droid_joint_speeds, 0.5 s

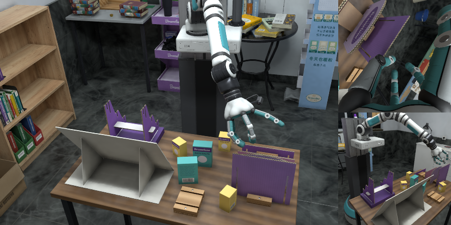R joints -15 56 66 40 24 -2, 849 283 267, 52 42 -74, 85 -35 40, 39, tips 0 -10 147, 110 -36 130, 22 30 147, -22 29 147, -35 -11 147. Torso joints 761. Base. Camera 1863 260 1035, -81 -21 -54, -21 98 -6

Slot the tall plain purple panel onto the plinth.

[-0.02, 0.05, -0.04, 0.00, -0.02, 0.02, 0.75, 0.000, 0.000, 0.000, 0.000, 0.000, 0.000, 0.000, 0.000, 0.000, 0.000, 0.000, 0.000, 0.000, 0.000, 0.000, 0.000, 0.000, 0.000, 0.000]
